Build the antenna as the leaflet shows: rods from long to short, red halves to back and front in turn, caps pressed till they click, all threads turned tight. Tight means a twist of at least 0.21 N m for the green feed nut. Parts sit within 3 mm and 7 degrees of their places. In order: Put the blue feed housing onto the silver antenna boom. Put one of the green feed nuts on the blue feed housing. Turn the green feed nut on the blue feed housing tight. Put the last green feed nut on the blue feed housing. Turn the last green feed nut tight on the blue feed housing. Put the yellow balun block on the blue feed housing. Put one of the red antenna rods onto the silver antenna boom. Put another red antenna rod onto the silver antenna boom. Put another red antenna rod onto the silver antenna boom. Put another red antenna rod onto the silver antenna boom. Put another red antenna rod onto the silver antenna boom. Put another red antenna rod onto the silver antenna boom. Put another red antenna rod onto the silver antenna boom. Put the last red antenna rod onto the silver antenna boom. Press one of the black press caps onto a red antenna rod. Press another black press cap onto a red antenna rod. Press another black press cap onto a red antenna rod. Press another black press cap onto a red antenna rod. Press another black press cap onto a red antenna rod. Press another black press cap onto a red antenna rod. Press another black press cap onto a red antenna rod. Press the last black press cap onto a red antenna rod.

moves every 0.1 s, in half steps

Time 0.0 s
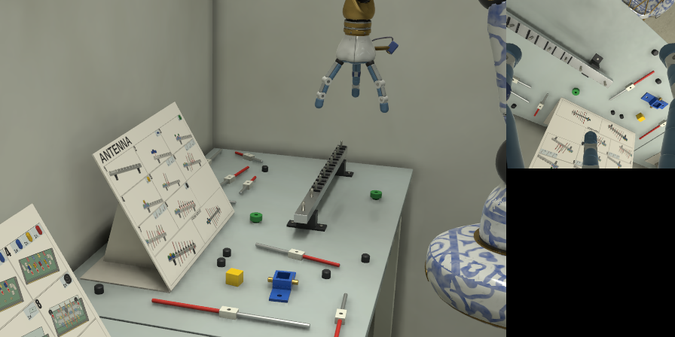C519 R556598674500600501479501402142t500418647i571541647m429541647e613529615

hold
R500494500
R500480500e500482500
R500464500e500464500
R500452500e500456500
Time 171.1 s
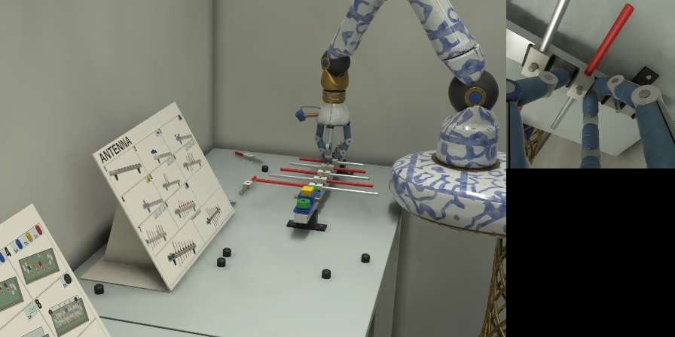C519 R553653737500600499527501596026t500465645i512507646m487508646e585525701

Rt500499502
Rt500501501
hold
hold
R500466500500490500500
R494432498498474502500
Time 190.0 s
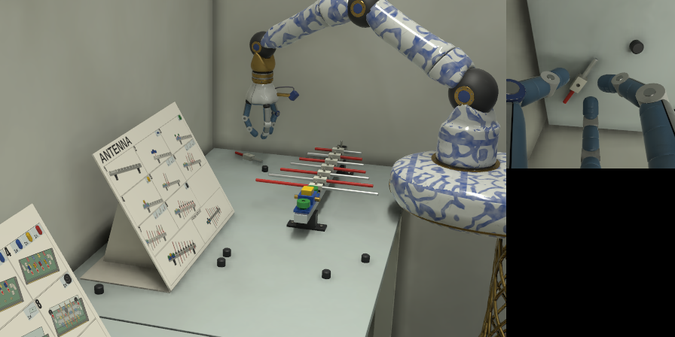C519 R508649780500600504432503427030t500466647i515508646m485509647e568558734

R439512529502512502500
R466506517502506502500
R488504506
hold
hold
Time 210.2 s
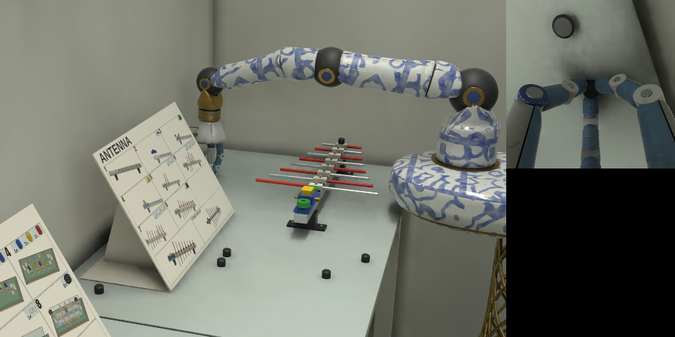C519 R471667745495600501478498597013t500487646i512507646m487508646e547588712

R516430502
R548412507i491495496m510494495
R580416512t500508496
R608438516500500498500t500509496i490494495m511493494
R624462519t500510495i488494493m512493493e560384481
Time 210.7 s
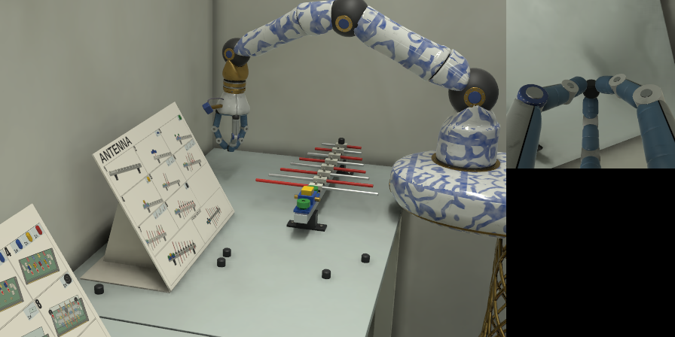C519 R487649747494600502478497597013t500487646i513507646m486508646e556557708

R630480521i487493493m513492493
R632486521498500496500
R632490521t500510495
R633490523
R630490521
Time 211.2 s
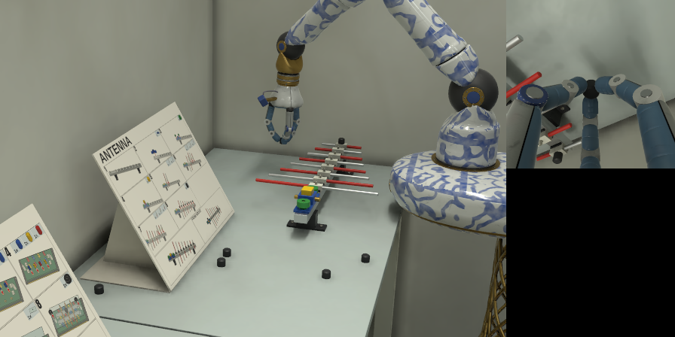C519 R522645753495600501477498597013t500487646i512507646m486507646e574534707

R630490521500500496500
R629490523
R622492521498502496500
R604492518
R580494514
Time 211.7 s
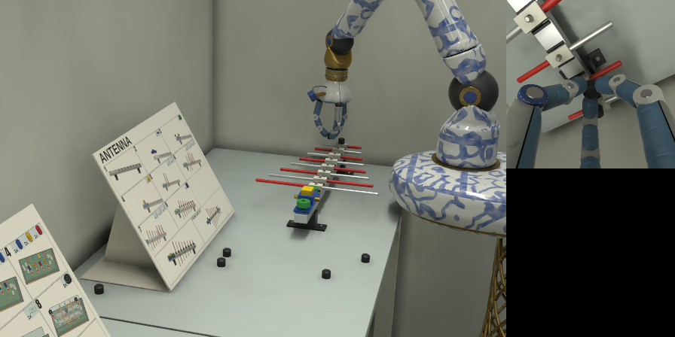C519 R557642758496600501478498597013t500487646i512507646m486507646e591523709

R544498509
R516500504
hold
R498500500500500498500
hold
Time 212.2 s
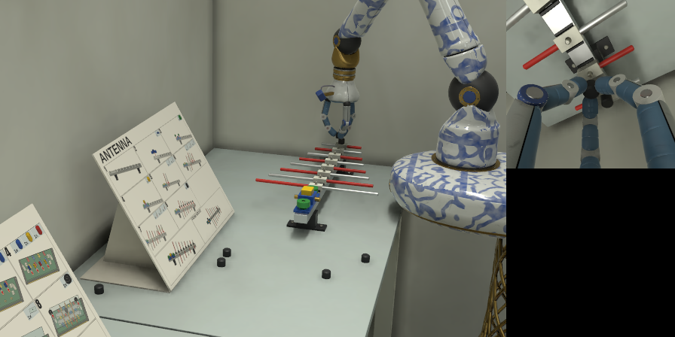C519 R560642758497600501478499597013t500487646i512507646m486507646e594522709

R500502500t500513493i486492491m517491490
R500512500502500498500t500520488i477487484m525486482
R498522498t500522487i474485482m528485480
R496524498i475485482
R498522500
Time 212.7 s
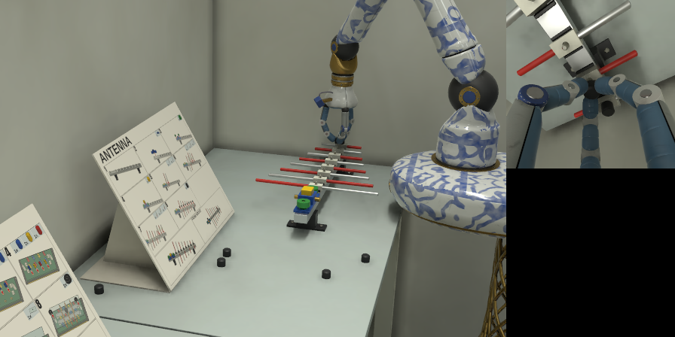C519 R560646758498600502478498597011t500488646i512507646m487508646e591524710

R502522500i474486481m528484479
R502518500
R500514500
Rm527485480
hold
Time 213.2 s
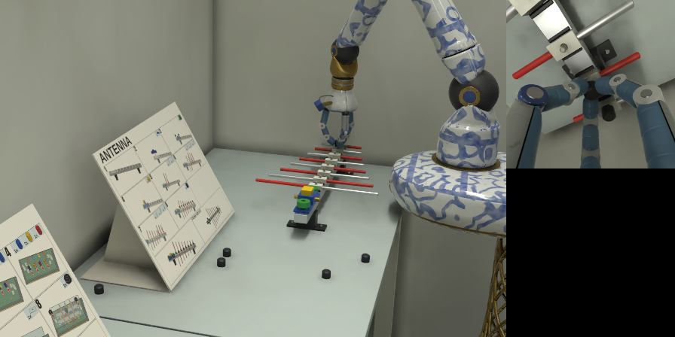C519 R560649758498600502478498597011t500489645i512507645m487508645e589525711

hold
R500480498
R500454498
R500460500
hold
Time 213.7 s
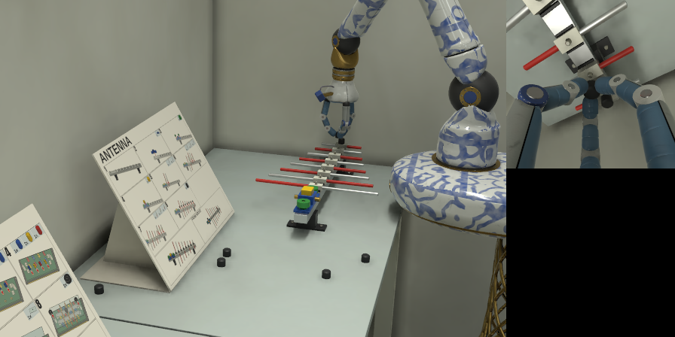C519 R560642758498600502478498597011t500488646i512507646m487507645e593522708

hold
Rt500521487i474485481m527485481
R502502500
R500514500
R500526502
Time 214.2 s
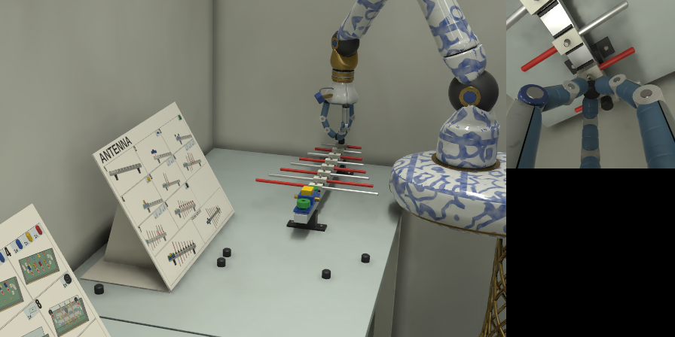C519 R560644758498600502478498597011t500488646i512507646m487507646e592523709

R500526500
R500522500
R500522500
R500520502
R500516500
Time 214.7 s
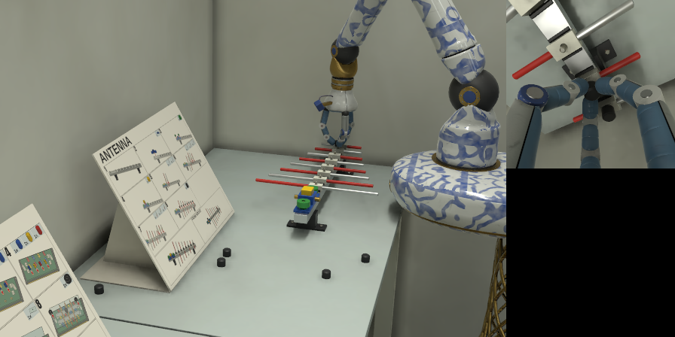C519 R560649758498600502478498597011t500489645i512508645m487507645e589525711

R500514500
hold
hold
R500482498
R500456498
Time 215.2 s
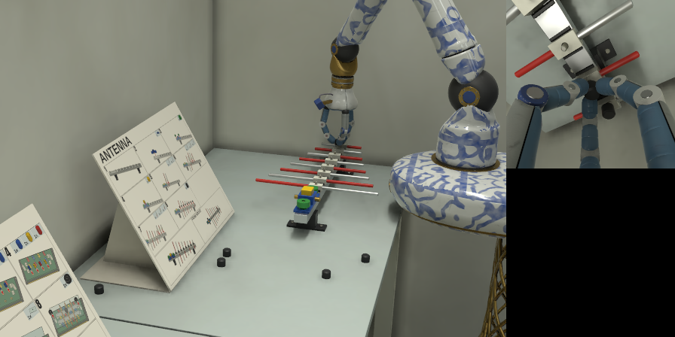C519 R560647758498600502478498597011t500489645i511508646m486507646e590524710

R500460500
hold
hold
hold
R500512498
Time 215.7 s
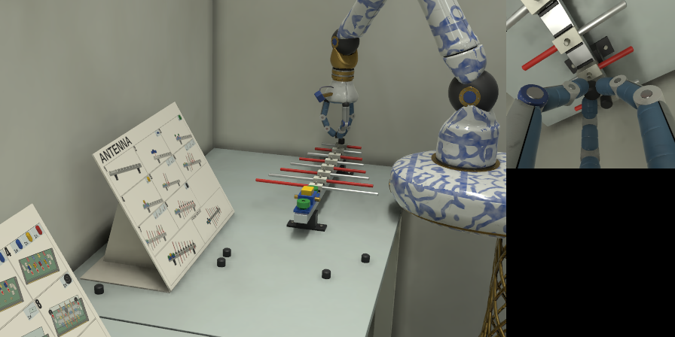C519 R560643758498600502478498597011t500489645i511508646m486507646e593522708

R498524498
R498526500
R500522500
R502522500
R500520500
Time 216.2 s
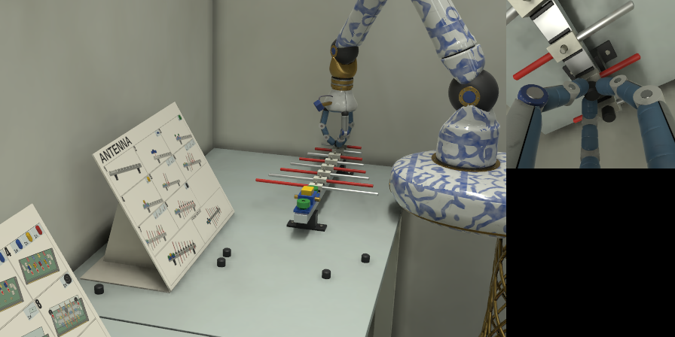C519 R560649758498600502478498597011t500489645i511508646m486507646e589525711

R500514500
hold
hold
R500482500
R500456500
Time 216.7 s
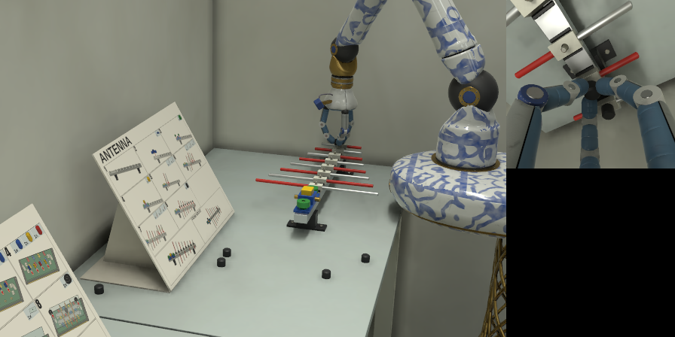C519 R560646758498600502478498597011t500489645i511508646m486506646e590524710

R500460500
hold
hold
R500500500
R496498500
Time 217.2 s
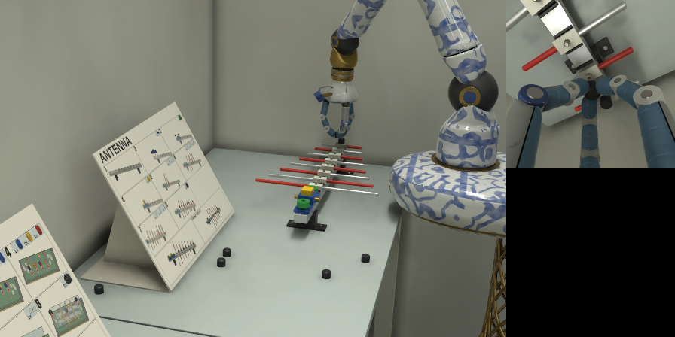C519 R560642758498600502478498597011t500489645i511508646m486506646e593522708

R472500509
R442504519
R417522528498500498500
R403540532
R401550534
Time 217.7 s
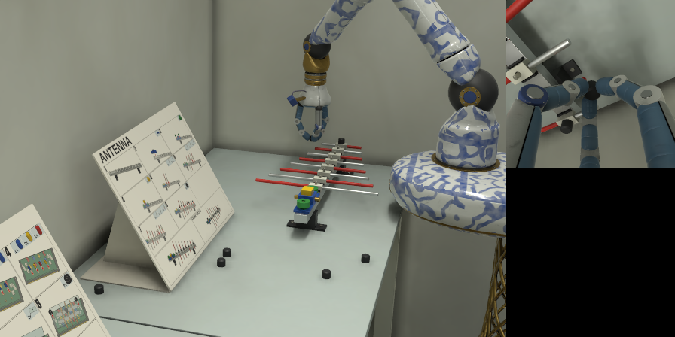C519 R540648765500600500478500597011t500489645i511508646m486506646e580531713

R405550532500500500500
R421542528
R438532521
R466518513
R488506504
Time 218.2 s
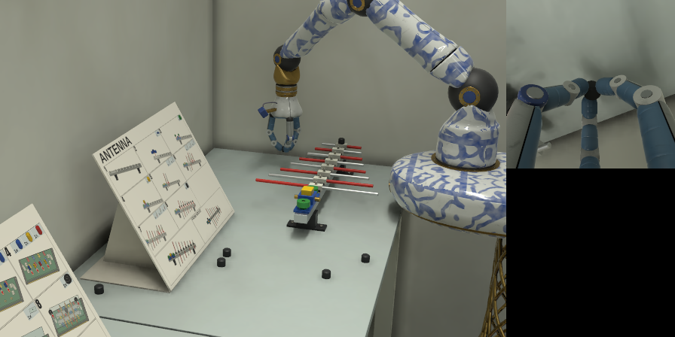C519 R525657770500600500478500598011t500489645i511508646m486506646e567546719

hold
hold
R500526500
R500552500
R500554502
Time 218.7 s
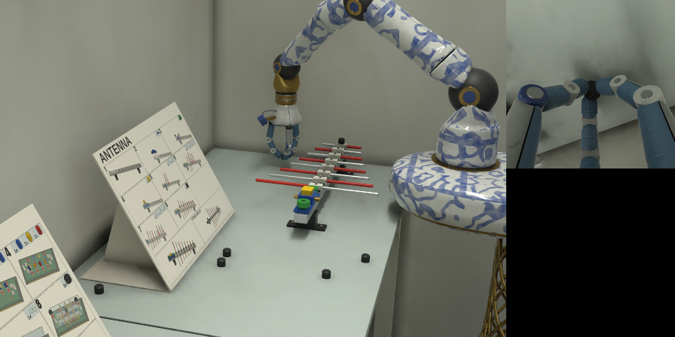C519 R524664770500600500478500598011t500489645i511508646m486506646e566549721

R502540500
R502520500
R500506500
R500500500
hold
Rt500515492i480487487m522489486
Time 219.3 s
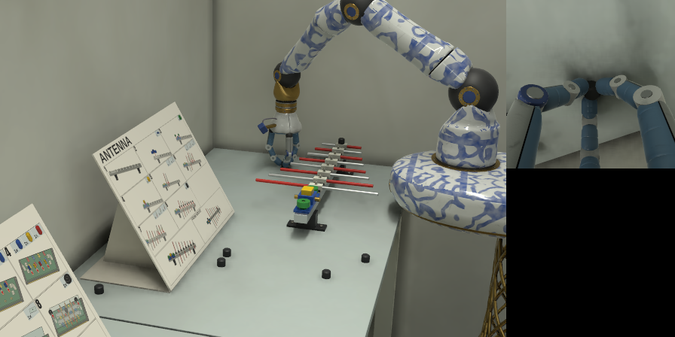C519 R524668770500600500478500597011t500489645i511508646m486506646e564552722

Rt500505497i493495496m508496496
Rt500499500i501500500m499500500
Ri501501500m499501500
Rt500499500i501501500m499501500
Rt500499499i501501499m499501499
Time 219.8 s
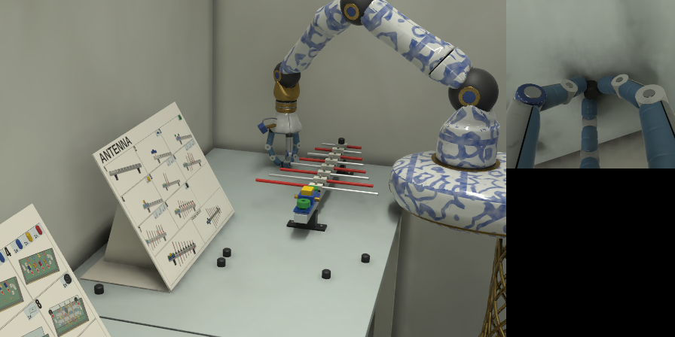C519 R524668770500600500478500598017t500486646i514510646m484508646e564552722

Rt500494500i504502500m497502500
Rt500493500i505502500m496503500
Rt500494501i504501501m497503501
Rm499502501
R500494500
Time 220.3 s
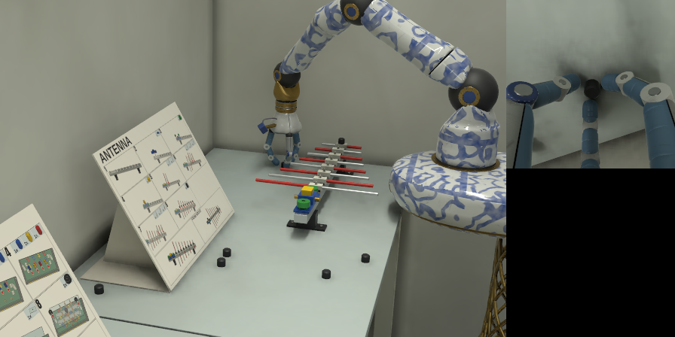C519 R524668770500600500478500598028t500479646i518511647m480511647e564552722

R500462500i501500500m501500500
R500430500
R502422500e515464476
R500434500t500499500e514472480
R498462498
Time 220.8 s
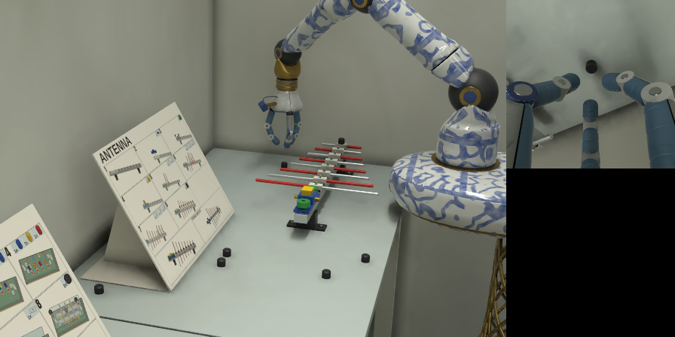C519 R524652770499600500478499597028t500478646i519511646m481511647e568544718

R500486500
hold
hold
R500526504
R500552506
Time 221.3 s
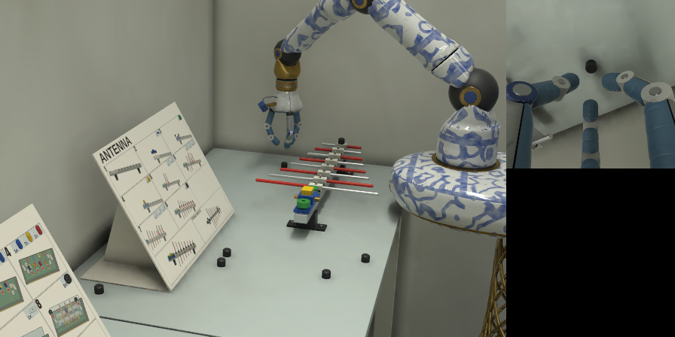C519 R524655771500600500478500597028t500478646i519511646m481511647e568545718

R500562506
R500560502
R500550498500500500500
R500536500
R502518500
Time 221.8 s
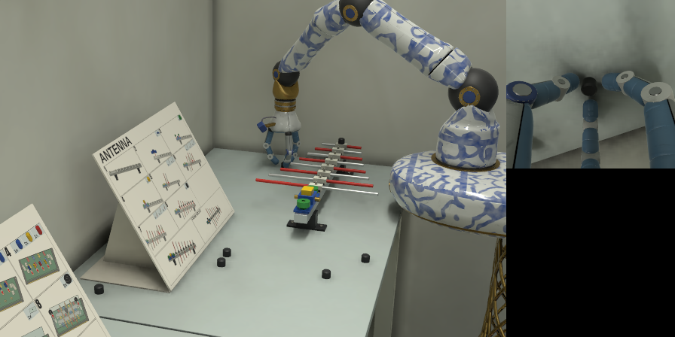C519 R524668771500600500478500598028t500478646i519511646m481511647e564553722

R502506500
hold
hold
Rt500502500i498498500m503499500
Rt500504500i496497500m505498500
Rt500504500m504498500
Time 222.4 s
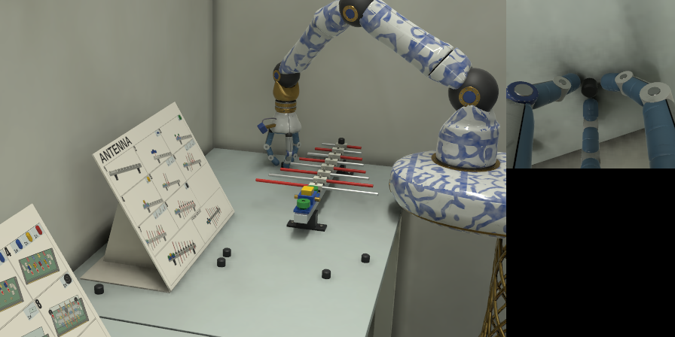C519 R524668771500600500478500598024t500480646i518510647m483510647e564553722

Rt500504500i496498500m504497500
Rt500504500i496498500m504497500
Rt500504500i496498500m504497500
Rt500502500i496497500m501500500
Rt500502499i497498498m504498498
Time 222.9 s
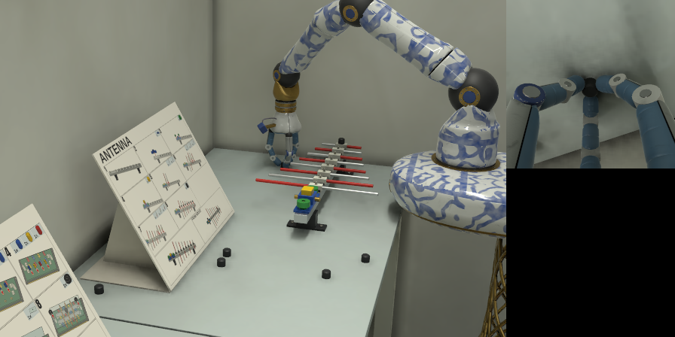C519 R524668771500600500478500598015t500484647i513507647m487508647e564553722

Rt500506497i492495495m509494495
Rt500507496i491495494m511493494
R500494500
R502468500t500507497i492496496
R508438496
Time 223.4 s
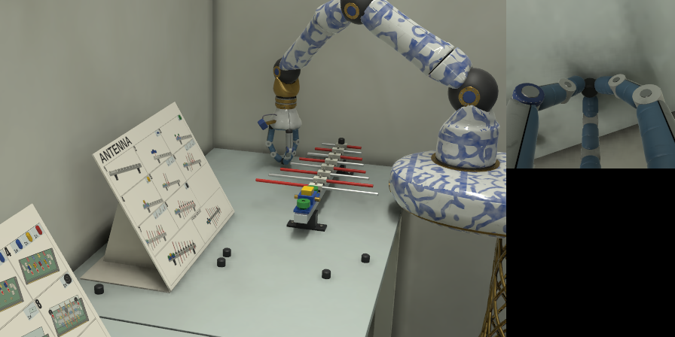C519 R525664771500600500478500597013t500484646i512507646m488507647e564551721

R530418489
R554414481
R577430474t500509496i490494495m512493493
R595448468t500510495i489493494m513492492
R601466466i488493493m514492492
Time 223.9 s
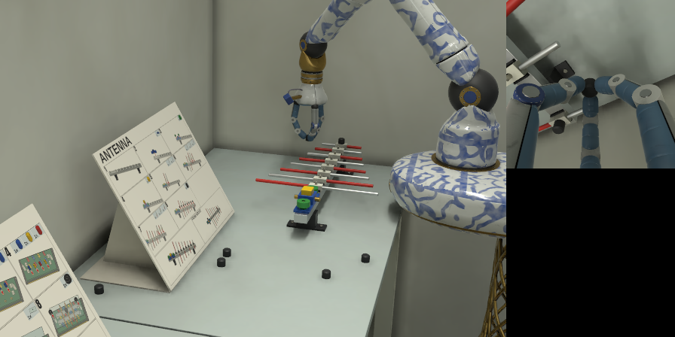C519 R543645765499600501478499597013t500485646i512507646m488507646e579533714

R599476466
R583484472m513492492
R564488479
R536494487
R512498498
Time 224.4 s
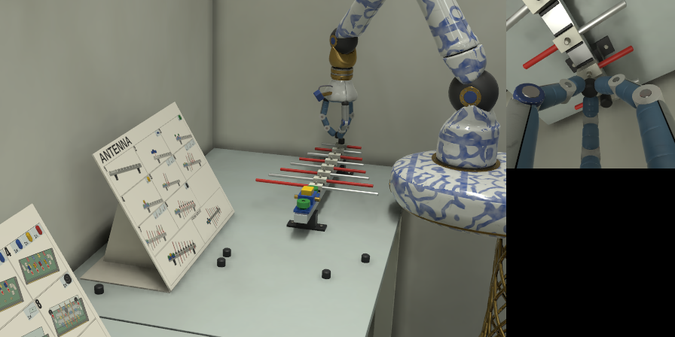C519 R560642759500600500478499597013t500485646i512507646m488507646e592523709

Rt500508496i490495495m511493494
Rt500507497i493496496m509494495
R500502500t500509496i490495495m511492494
R502512500t500514493i484491490m517489489
R504524502t500516492i482489489m519488487
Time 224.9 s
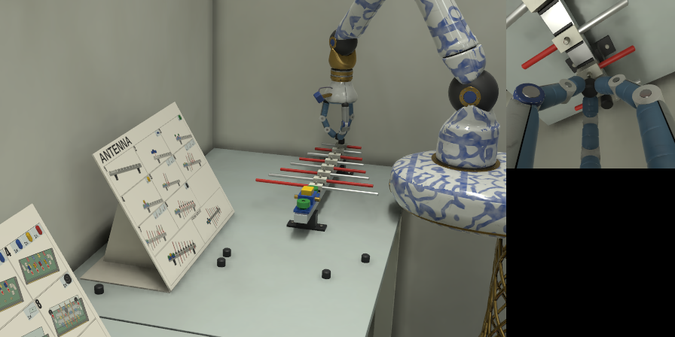C519 R560644759500600500478500597012t500485646i512507646m488507646e591523709

R502526502m520488487
R500524500
R500520498
R500518498
R500514500t500516491i481489488m521487486
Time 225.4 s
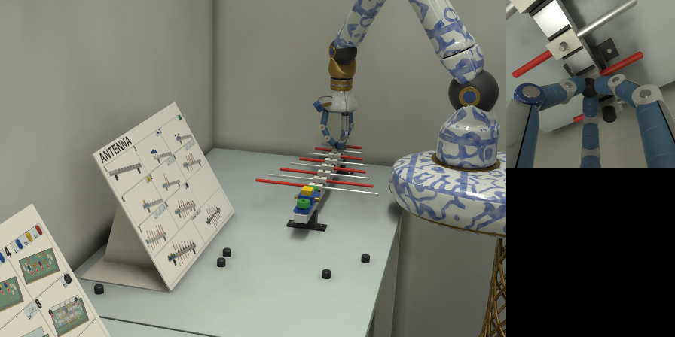C519 R560649759500600500478500597012t500485646i512506646m488507646e588526712

Rt500515492i482490489m519487487
Rt500517491i481489488m520487486
Rt500519489i478488485m523485483
Rt500522487i475486481m527483479
R502506502
R500510502i475486482
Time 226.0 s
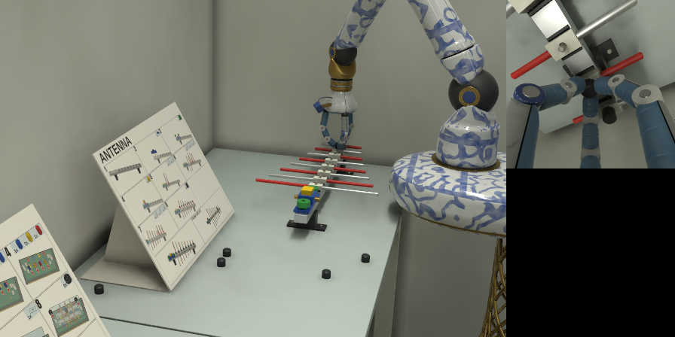C519 R560650759500600500478500597011t500485646i511506645m488506646e588526712

R500512502
R500514502
hold
Rt500521488i474486481m527485480
R502504502
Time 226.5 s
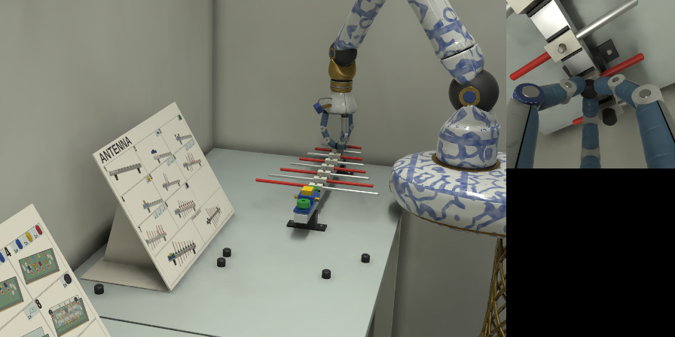C519 R560650759500600500478500597011t500485646i511506645m489506646e587526712

R502498502
R502494502
R502492502
R500492502
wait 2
Rt500511494i486492491m515491491
Rt500501500i499500500m501500500
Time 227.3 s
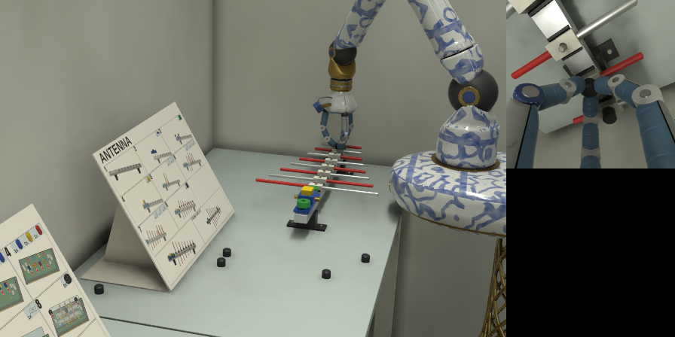C519 R560650759500600500478500597012t500485646i511506645m489507646e588526712

Rt500499500i501500500m499500500
Rt500499500i501501500m499501500
Rt500499499i501501499m499501499
Rt500499499i502501499m498501499
Rt500496499i504503500m495503500
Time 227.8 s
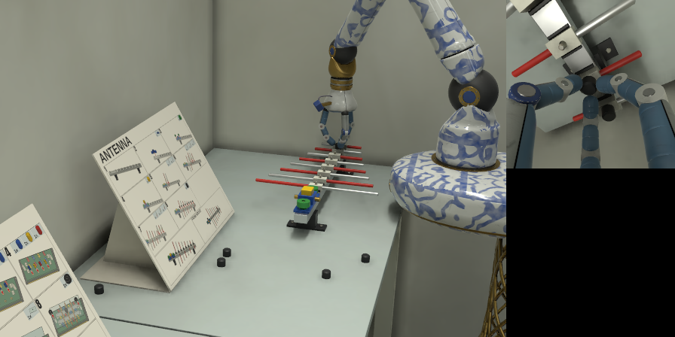C519 R560649759500600500478500597017t500481646i514507645m487508646e588526712

Rt500496500i505503501
Rm496502501
Rt500500501
R498482498500498500500
R492452496500496502500i501501500m499501500
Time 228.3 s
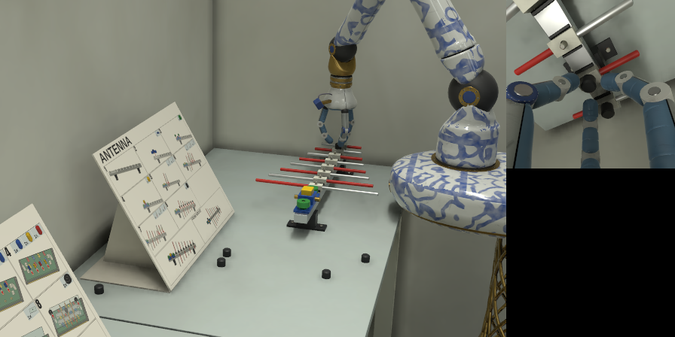C519 R560646759500600500477500597027t500478647i518510646m482510647e589525711

R466446489500488502500
R423466476502478502500
R393490466502470502500
R385506462502466504500
R387514464502462506500
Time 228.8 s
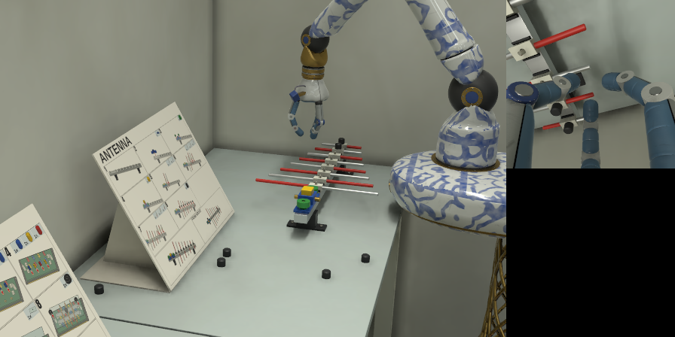C519 R539640752498600501457498590028t500479647i519511646m481511647e585526706

R387516464502460506500
R385518462502460506500
R385518462504460506500
R385518462504460506500
R383518462504460508500
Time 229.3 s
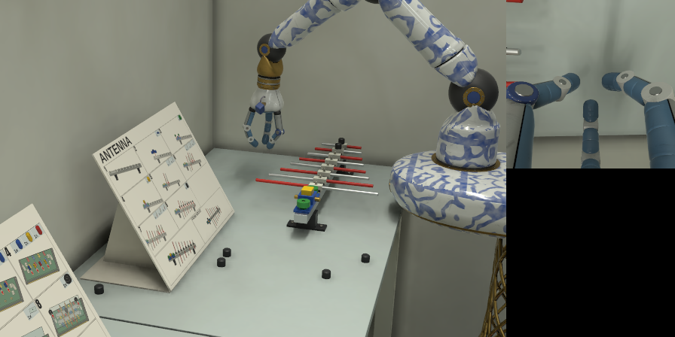C519 R505645742493600502425493566028t500479647i519511646m481511647e570537706

R383518462504460508500
R385518464506460506500
R387518464506462506500
R389518464504466506500
R401518468504472506500
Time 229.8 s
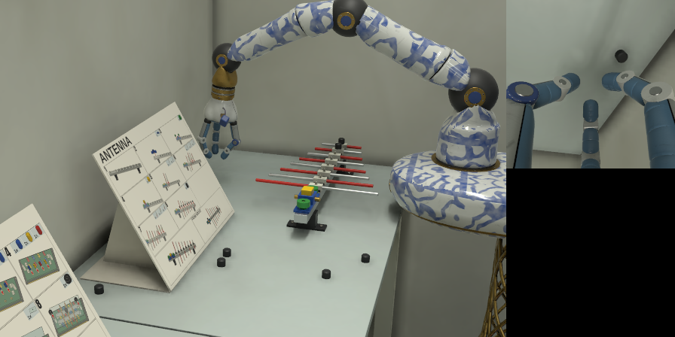C519 R475650732489599504408488536028t500479647i519511646m481511647e555556705

R419514474504478506500
R446508483502486504500
R476504495
R494502500500498502500
hold
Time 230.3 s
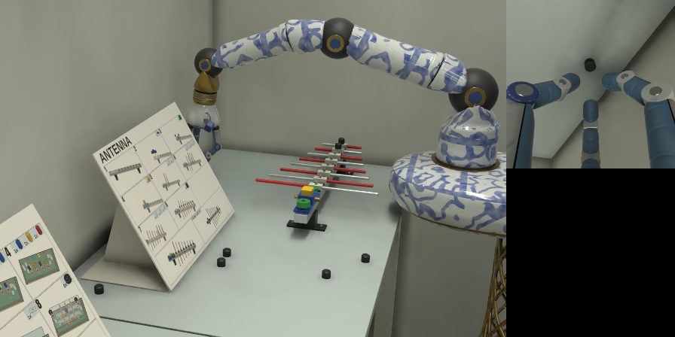C519 R465651729487599504405486528028t500479647i519511646m481511647e549569705

hold
R494536504t500497500i502501500m498501500
R490570506
R490576506
R492558504
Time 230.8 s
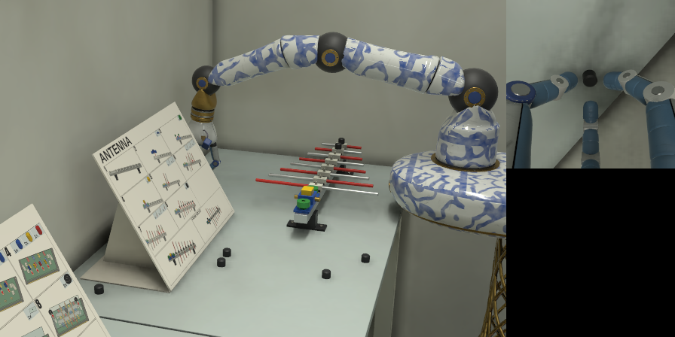C519 R463664730487599504405486528032t500476647i521512646m479512647e547578706

R494536502
R496520500
R498508500
hold
hold
Rt500505500i496498500m504497500
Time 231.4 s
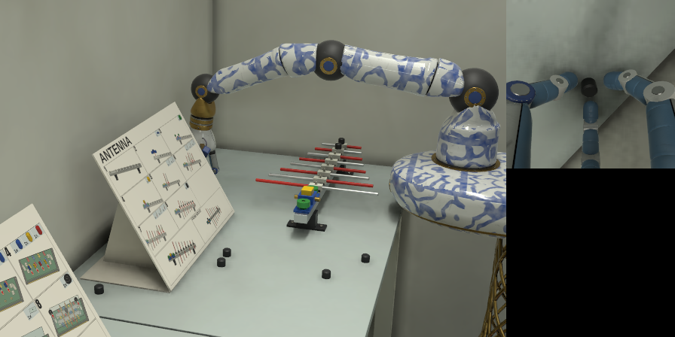C519 R463668730486599504405486528032t500476647i521512646m479512647e546583706

hold
Rt500505500i496498500m504497500
Rt500505500i496498500m505498500
Rt500504500i496498500m505498500
Rt500504500i496498500m505498500
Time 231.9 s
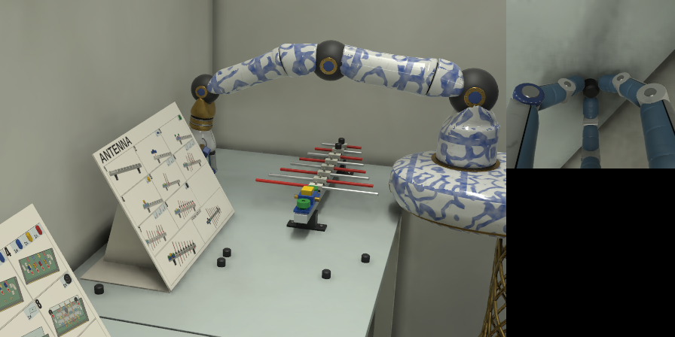C519 R463668730486599504405486528017t500484646i515509647m486508647e546583706

Rt500504500i496497500m505497500
Rt500501500i500499500m501499499
Rt500504498i495497497m506496496
Rt500507496i489494494m511493493
Rt500510495i486492492m514492492
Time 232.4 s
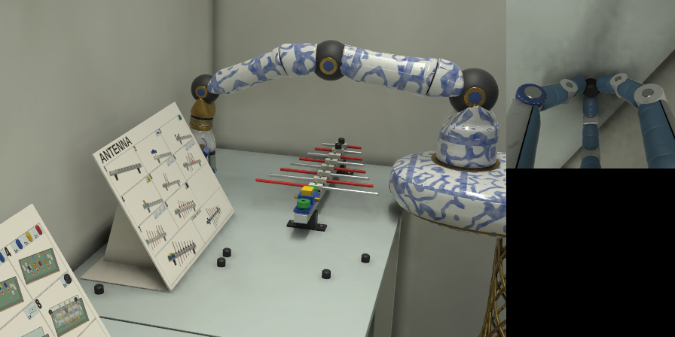C519 R463668730486599504405486528013t500486646i514508646m488507646e546583706

Rt500510495i487493493
R506482500
R512450500
R530424501
R556416505
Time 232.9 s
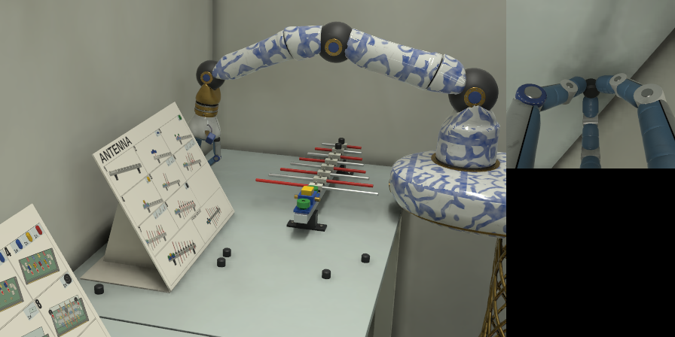C519 R467657731486599504405485528013t500486646i513507646m488507646e549572706

R584426512500500498500
R604448518500502496500e558388493
R615470524498502494500e562404497
R621482523
R621488525
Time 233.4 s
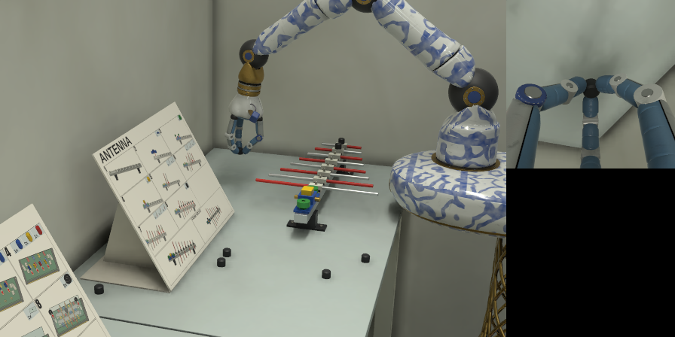C519 R493647735487599504405486529013t500486646i513507646m488507646e565542705

R621490525498500494500
R623492525
R623492525
R621492523500500494500
R621492523
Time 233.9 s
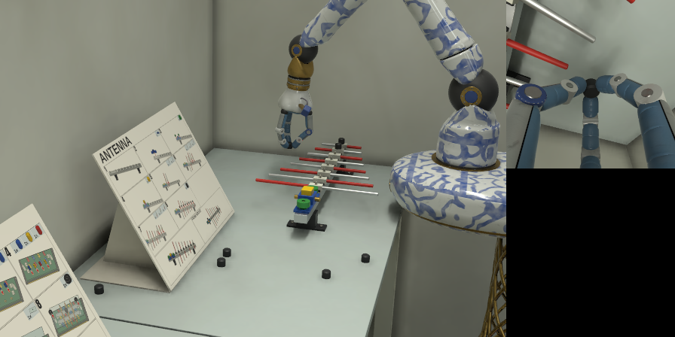C519 R529644741490599503405489528013t500486646i513507646m488507646e583527707

R617492524498500496500
R615492524498500496500
R602492522
R584494518498500496500
R556496513
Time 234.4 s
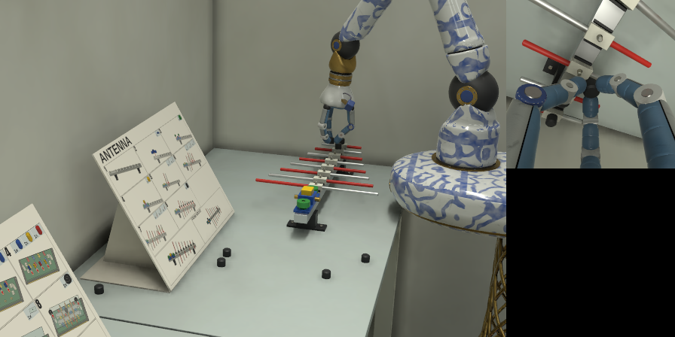C519 R555642746491600502404491528013t500486646i513507646m488507646e600519708

R524498505
hold
R500500500
hold
R500506500t500515491i480490487m520489487
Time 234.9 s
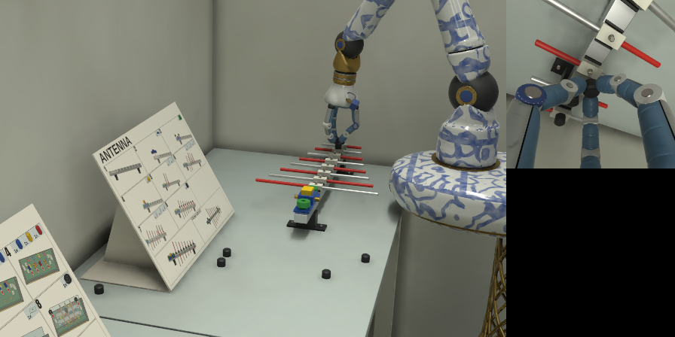C519 R557642747492600502404492528013t500486646i513507646m488507646e601519708

R498520498502500500500t500521487i473486481m526486481
R498526498i473486480m527485480
R500524500
R502522500
R500520500
